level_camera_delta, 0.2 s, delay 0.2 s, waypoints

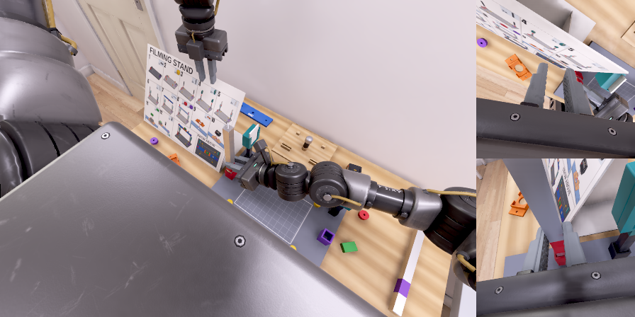R -18 535 308, -70 48 53, 60 0 80, 19. L -84 355 475, 0 100 1, 94 0 -34, 22. Base. Camera 633, 0 86 51, 100 0 0

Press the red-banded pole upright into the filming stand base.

R500500500498500498515 L499500502499501499500 B500500500
